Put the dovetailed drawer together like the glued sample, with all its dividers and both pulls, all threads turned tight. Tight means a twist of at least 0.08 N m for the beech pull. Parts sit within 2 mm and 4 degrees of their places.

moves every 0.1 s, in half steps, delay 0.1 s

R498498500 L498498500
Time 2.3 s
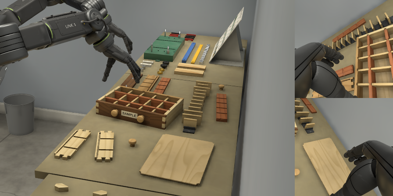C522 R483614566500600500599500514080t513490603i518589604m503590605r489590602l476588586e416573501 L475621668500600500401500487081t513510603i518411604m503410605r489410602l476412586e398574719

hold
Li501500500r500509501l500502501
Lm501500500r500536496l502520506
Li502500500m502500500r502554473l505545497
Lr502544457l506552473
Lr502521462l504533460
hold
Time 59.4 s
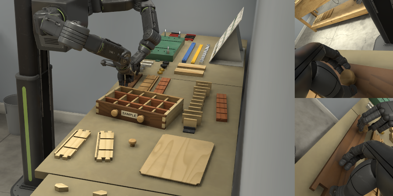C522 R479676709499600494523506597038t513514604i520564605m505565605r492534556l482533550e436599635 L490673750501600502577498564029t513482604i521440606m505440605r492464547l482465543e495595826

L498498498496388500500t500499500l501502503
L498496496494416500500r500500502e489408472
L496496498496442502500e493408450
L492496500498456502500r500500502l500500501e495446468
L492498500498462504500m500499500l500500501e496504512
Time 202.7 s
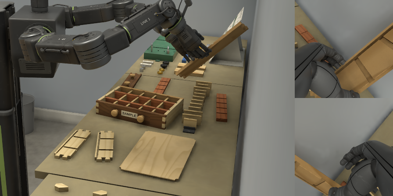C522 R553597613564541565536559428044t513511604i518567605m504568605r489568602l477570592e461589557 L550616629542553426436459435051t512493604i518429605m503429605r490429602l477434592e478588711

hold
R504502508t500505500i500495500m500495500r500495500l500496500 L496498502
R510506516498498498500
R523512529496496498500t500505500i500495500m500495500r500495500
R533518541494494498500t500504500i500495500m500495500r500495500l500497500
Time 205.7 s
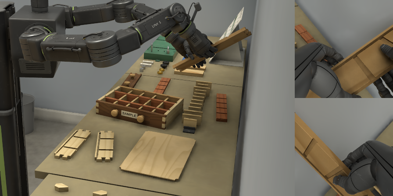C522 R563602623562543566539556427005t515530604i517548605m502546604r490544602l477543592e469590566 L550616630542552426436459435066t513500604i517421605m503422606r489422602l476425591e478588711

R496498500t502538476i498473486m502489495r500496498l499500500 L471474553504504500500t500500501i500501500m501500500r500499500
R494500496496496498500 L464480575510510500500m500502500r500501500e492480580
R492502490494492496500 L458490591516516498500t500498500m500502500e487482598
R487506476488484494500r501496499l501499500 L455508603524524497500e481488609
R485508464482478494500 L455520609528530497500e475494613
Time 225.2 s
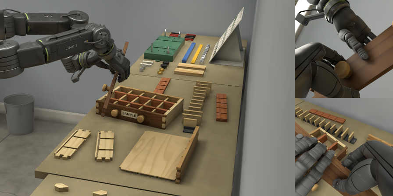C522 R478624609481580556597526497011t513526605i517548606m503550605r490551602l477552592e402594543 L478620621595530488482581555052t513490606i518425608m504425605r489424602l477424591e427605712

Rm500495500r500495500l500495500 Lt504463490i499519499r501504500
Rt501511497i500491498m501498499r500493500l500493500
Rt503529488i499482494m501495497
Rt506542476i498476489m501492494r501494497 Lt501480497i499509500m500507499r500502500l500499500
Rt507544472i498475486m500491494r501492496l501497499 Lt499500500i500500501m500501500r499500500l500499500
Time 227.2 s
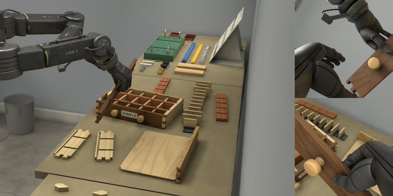C522 R482635602486589544598520491005t515529604i518548607m503546604r489543602l477542591e402596542 L467622631586549491463575555076t513505605i518417606m504416605r489415602l476416588e421607723

R532610427452506485500e513524522 L496530570501494552500
R530606429452506485500 L496532570503494552500
R528598433456506487500t502540474i497469482 L496532570503494550500
R522584443462506489500 L496532568503494550500
R517562458472504491500 L498532570501494550500
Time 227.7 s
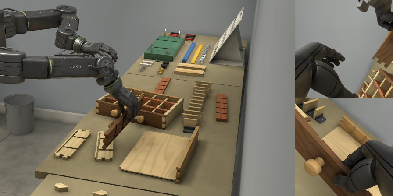C522 R489657587496599514598507483005t515529604i518548607m503546604r489543602l477542591e403601546 L466630645564577495437556554078t513506605i518416606m504416605r490415602l476416588e410602735

R509540472482502494500 L498532568501494552500
R504520486490502496500 L496534568501494552500
L496532568501492550500
L496534570503492550500
L498532566503494548500
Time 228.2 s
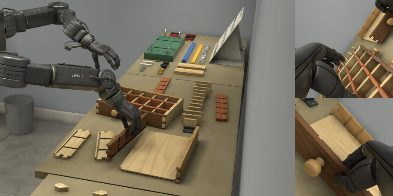C522 R492666581500600501598500480005t515529604i518548607m503546604r489543602l477542591e405605549 L465638660533594498419529552078t513506605i518416606m504416605r490415602l476416588e401600743

Rt501540475i497468481m501491496 L498530562501494546500
L497526550501496538500
L497518536501496530500
L497510522500498518500
L496504512
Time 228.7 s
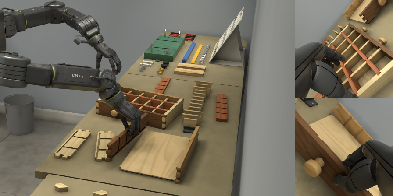C522 R492667581500600500598500480005t514529604i518547607m502546605r489543602l477542591e405605549 L464644672504600500413503549078t513506605i518416606m504416605r490415602l476416588e397600745

L496502504500500504500
hold
hold
hold
hold
hold
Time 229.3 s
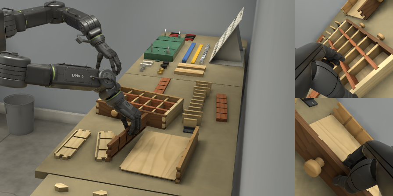C522 R492667581500600500598500480005t514529604i518547607m502545605r489543602l477542591e405605549 L463645674499600500412499548078t513506605i518416606m504416605r490415602l476416588e397600745

R496496498
Rt500540475i497468480r501496498l499500500
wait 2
R498502498500498498500
R498508496500494496500l501499500
R500518496500490492500
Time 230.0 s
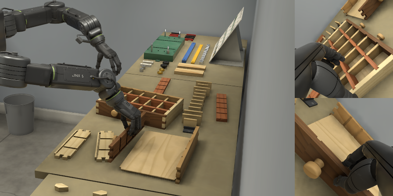C522 R492666581500600500598500480005t513528604i518547606m502546605r490544602l476542592e404605549 L463645674499600500412499548078t513506605i518416606m504416605r490415602l476416588e397600745

R500524496502488490500
R500524496502488490500
R500520496502490490500l501498499
hold
hold
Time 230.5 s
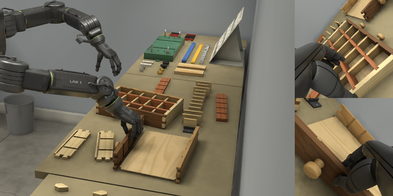C522 R493671581506600501599494487005t513528604i518547606m502546605r490544602l476543592e403608546 L463645674499600500412499548078t513506605i518416606m504416605r490415602l476416588e397600745

R496500500
hold
hold
hold
R502500498498506502500
R506502498498512504500
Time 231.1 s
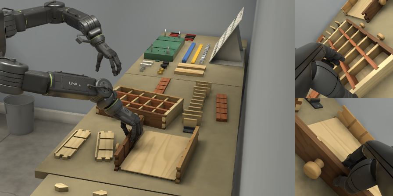C522 R493672581508600501599492488005t513528604i518547606m502546605r490544602l476542592e403609546 L463645674499600500412499548078t513506605i518416606m504416605r490415602l476416588e397600745

R506502498
R504500498
R504498496
hold
R500498496
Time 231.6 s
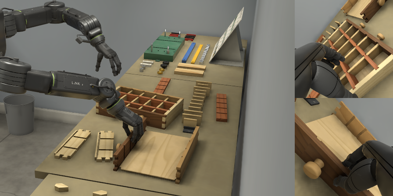C522 R495672580506600500598494483005t513528604i518547606m502546605r490544602l476542592e404609549 L463645674499600500412499548078t513506605i518416606m504416605r490415602l476416588e397600745

R498498494
R498498494
hold
R500498496500498500500
hold
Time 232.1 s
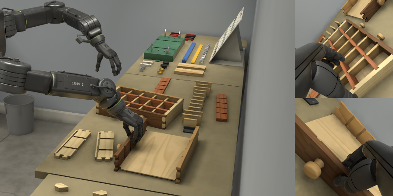C522 R495672580506600500598494484005t513528604i518547606m502546605r490544602l476542592e404609549 L463645674499600500412499548078t513506605i518416606m504416605r490415602l476416588e397600745

R502498496
R504498496t500540476i497468480m502492496r501496498l502498500
hold
hold
Rm501493497
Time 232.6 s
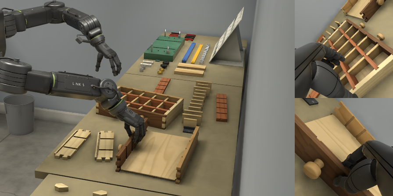C522 R496672579506600500599494484005t513528605i518546606m503546605r490544602l477542592e405610550 L463645674499600500412499548078t513506605i518416606m504416605r490415602l476416588e397600745

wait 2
Rt498523491i499483492m500497498r500498499l501499500 L496502486t500503499i500497499m500496500r500496500l500498499
Rt499500500i500499500m499500500r500499500l499500500 L491508470502498500500
Rt500499500i501501500m500501500r500501500l500501500 L486518442502494500500i500497499
R498498498t501499500i502502500m500502500r500502500 L480526417500492500500l500499499e557496458
Rt500499499i501502499m500502499r500503500l500503500e504496506 L475534393500490498500e577496444
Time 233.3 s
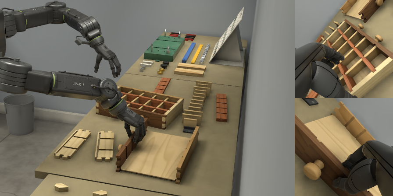C522 R496672579506600500599494484009t513525605i517548607m504547605r490544602l476543593e405610550 L463646670499600500412499547081t512509604i518413605m504412605r489412602l476414587e400600743

R498496498t500499500i500503500m500503500r500503500l500503500 L471538377500490498500
R498482500t500494499i500509499m500508500r500508500l501511500 L468542367500488498500l500499500
R496466498t500490499i500513499m500513500r500510500l501518500 L466544365500488500500
R492444496t500487499i500516499m500517500r500514500l501518500 L466544363498488498500e589518384
R486426492500498500500t500490500r500515500l500512500 L466546363498488498500e582518368
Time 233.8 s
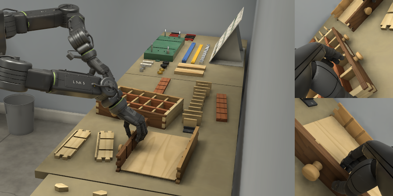C522 R497670579506600500599494484023t513520604i517556605m504555605r490553602l477554593e405608550 L458655646499600501408499540081t513509604i518412605m504412605r489411602l476413586e417601728

R469420481t500495500l500509499 L466546363498488498500e574504358
R449428467500496502500l500506499 L466546363500488500500
R425446450500494502500 L466544363500488500500
R404464439500492504500 L466544365500490498500
R392476431500492504500e421472396 L469540373498490498500e521442329
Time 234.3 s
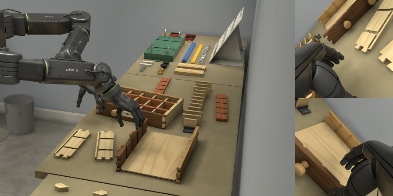C522 R490657575506600500599494486044t513511604i518568605m504567605r490567602l477569592e400599539 L452664618499600501405499532081t513509604i518412605m504412605r489411602l476413586e432604700

R388482427500492504500e415474400 L471536385498490498500e506426334
R392486431500492504500 L482526414e499442372
R402488439500492504500 L486518442500494498500e494486418
R423490454 L491510468
R445494469500496504500 L496506488500498500500
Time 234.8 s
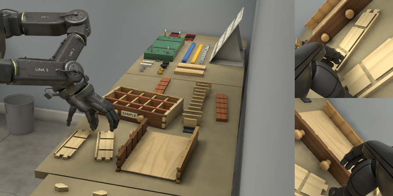C522 R469652560505600500600495492044t513511604i518568605m504568605r490568602l477570592e383594519 L447671596500600501403500526081t513509604i518412605m504412605r489411602l476413586e434597672

R470496485
hold
hold
R496498500
L498498502
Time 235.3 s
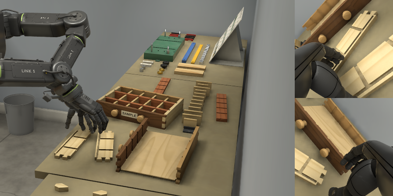C522 R462652556503600500600497493044t513511604i518568605m504568605r490568602l477570592e377593514 L447672594500600501403500525081t513509604i518412605m504412605r489411602l476413586e434597669

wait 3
R500500504 L500498504
hold
hold
R500498504
hold
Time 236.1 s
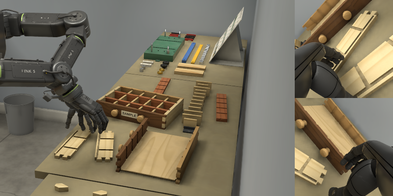C522 R463652556503600500600497493044t513511604i518568605m504568605r490568602l477570592e377594514 L447672594500600501403500525081t513509604i518412605m504412605r489411602l476413586e434597669

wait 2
L498512502t500494501i500507501m500505500r500506500l500503502
L496526504498500500500
L496536504m500505500r500506500l500504502
L496538504t500496501m500501500
L496526502t500487501i500505500m500503500l500502501
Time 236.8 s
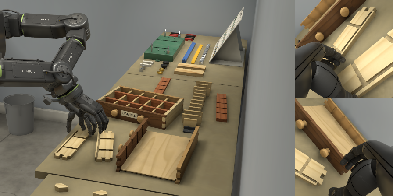C522 R463652556503600500600497493044t513511604i518568605m504568605r490568602l477570592e377593514 L447676595500600500403500525072t513503605i518419606m504417605r490418602l476417588e434599669

Lt500498500i500501500m500501500
Lt500493500i500504500m500503500
L498500502t500507499i500497500m500501500
hold
hold
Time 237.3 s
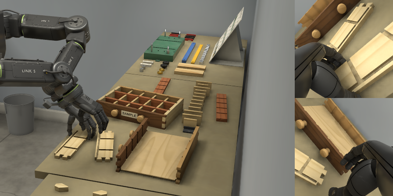C522 R463652556503600500600497493044t513511604i518568605m504568605r490568602l477570592e377593514 L446679594500600500403500525065t513498605i518421606m504419605r490418602l476418589e434602669

Lt500497499i500503499m500505500r500506500l500503501
Lt500496500i500504500
Lt500496500i500504500m500505500r500506500
Lt500495500i500505500m500505500r500506500l500504502
Lm500505500r500506500l500509502
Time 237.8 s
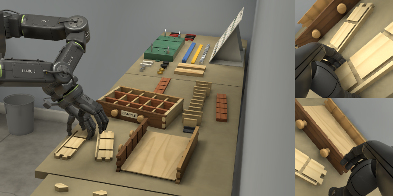C522 R463652556503600500600497493044t513511604i518568605m504568605r490568602l477570592e377593514 L446679595500600500403500525061t513498605i518424606m504424605r490425602l477421590e434602669

Lt500496500i500504500m500505500r500505500l500509501
Lt500501500i500505500m500505500r500500501
Li500505500m500499500r500499500l500504500
Lt500492500i500503500m500501500r500501500l500501500
Lt501472497i500510499m500506499r500503500
